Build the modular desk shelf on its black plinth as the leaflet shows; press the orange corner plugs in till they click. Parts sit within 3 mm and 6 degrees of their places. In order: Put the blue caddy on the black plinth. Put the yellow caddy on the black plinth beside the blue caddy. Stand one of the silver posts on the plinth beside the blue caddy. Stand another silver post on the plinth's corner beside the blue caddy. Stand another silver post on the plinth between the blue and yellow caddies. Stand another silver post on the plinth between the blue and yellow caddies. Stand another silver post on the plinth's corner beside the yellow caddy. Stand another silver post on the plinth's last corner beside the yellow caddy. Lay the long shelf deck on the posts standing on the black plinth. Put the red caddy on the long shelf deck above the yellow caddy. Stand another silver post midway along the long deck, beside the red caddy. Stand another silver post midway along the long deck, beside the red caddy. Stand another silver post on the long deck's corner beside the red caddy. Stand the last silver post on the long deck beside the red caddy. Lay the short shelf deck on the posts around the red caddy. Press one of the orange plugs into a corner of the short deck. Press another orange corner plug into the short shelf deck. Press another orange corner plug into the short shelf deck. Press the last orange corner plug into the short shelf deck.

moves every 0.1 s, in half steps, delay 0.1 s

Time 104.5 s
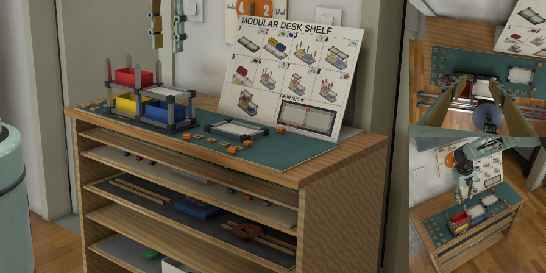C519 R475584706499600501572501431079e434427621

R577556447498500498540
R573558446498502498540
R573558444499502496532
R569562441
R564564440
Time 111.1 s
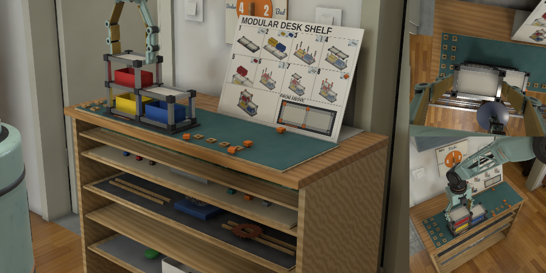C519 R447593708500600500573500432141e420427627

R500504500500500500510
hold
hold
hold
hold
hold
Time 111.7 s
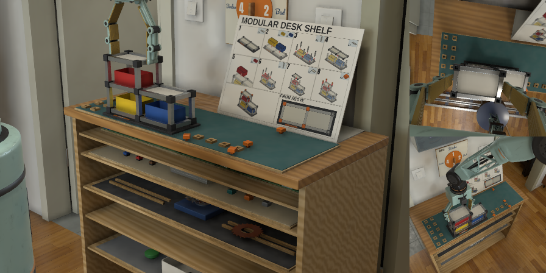C519 R447594708500600500573500432151e421427627

R500488498
R501468496
R511450486
R524438466
R540442444500492500460
R550452428498482500460
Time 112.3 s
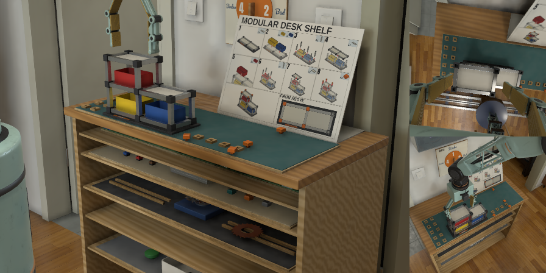C519 R450584705500600501573500432151e420422620

R557472421498474500460
R560490415498468500460
R562504414498464500460
R562518418496462499460
R559534419496464499460
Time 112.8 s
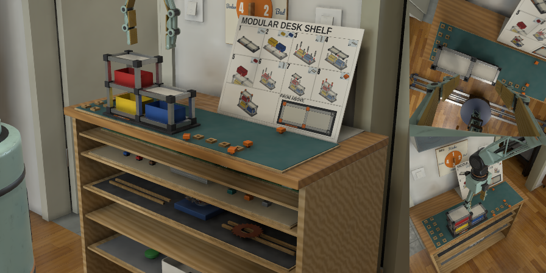C519 R464578684500600502588501452107e426413605

R555548422496466499460
R552560428496470497460
R546570435496474497466
R541578440498480498500
R538586448498486498500
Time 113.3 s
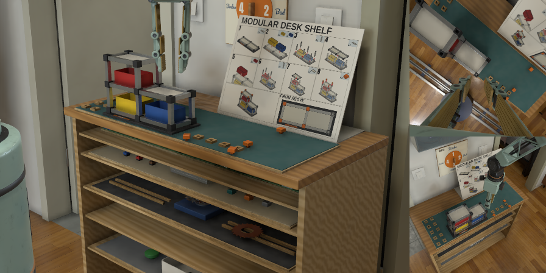C519 R478591664499600501598501480035e438415601

R532590455
R527594462498498498500
R519592473
R511584486
R503566496
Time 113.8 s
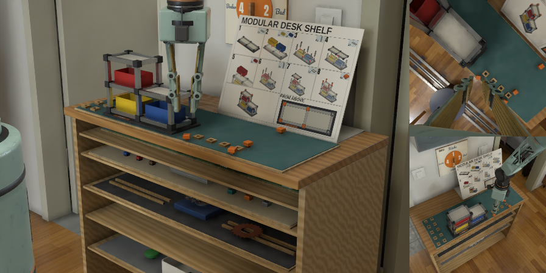C519 R487615653499600500599502487030e453426608

R500542500
R498522500
hold
hold
hold
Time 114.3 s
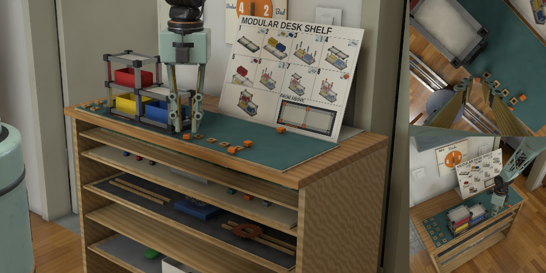C519 R487626652499600500599501487030e458433614

hold
R500510500500494500500
R500518500500488500500
R500522502500488500500
R500516500500492500470
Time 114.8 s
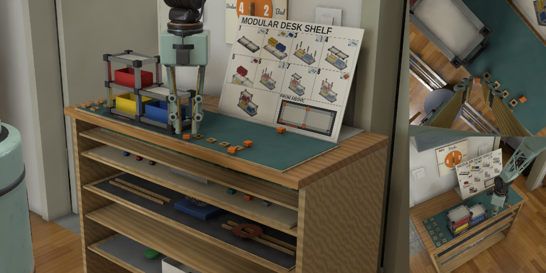C519 R487627652500600500600500491030e458434615

R500512500
hold
hold
R500500500
hold
